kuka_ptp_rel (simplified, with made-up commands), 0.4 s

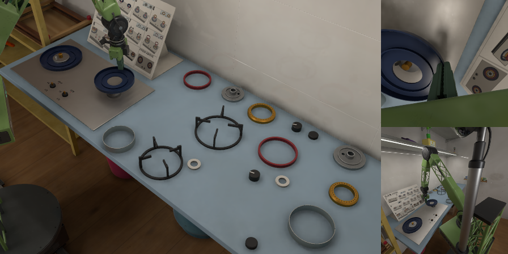R joints -11 38 125 0 17 46, 685 121 929, 0 0 -100, 57 82 0, 2. Torso joints 698. Base. Camera 367 -1431 2077, 28 66 -70, 92 -39 0

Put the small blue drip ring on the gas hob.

PTP_REL {A1 0.59, A2 0.48, A3 0.80, A4 -0.32, A5 -0.09, A6 -0.27}
GRIP(0.0)
